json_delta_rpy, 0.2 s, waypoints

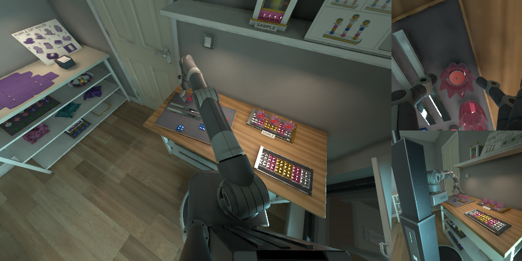R 805 217 65, 0 0 -100, 72 -70 0, 80, tips 0 -53 176, 30 125 157, 0 51 178, -30 124 158. Camera 9 157 823, 53 0 -85, 1 -100 0

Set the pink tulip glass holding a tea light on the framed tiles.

{"arm": {"position": {"x": 0.2, "y": 0.1, "z": -10.1}, "thumb": {"thumb_x": 0.0, "thumb_y": -0.2, "thumb_z": -0.1}, "index": {"index_x": 0.0, "index_y": 0.1, "index_z": -0.1}, "middle": {"middle_x": 0.0, "middle_y": -0.5, "middle_z": -0.2}, "ring": {"ring_x": 0.0, "ring_y": 0.3, "ring_z": -0.3}}}
